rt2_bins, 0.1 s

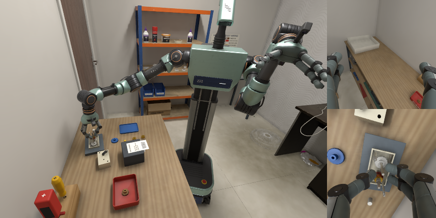R 476 -649 100, 6 -3 -100, 76 -64 7, 16, tips 0 -17 146, 12 14 146, -12 17 147. L 635 117 607, 92 -24 -31, -21 -97 12, 126, tips 0 75 145, 12 -74 147, -12 -74 147. Base. Camera 1101 -140 724, -84 -14 -52, -19 98 5

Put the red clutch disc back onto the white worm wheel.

0 125 126 132 128 130 123 222 128 128 128 128 128 128 128 128 128 128 128 128 128 128 128 0 128 128 128 128 128 128 128 128 128 128 128 128
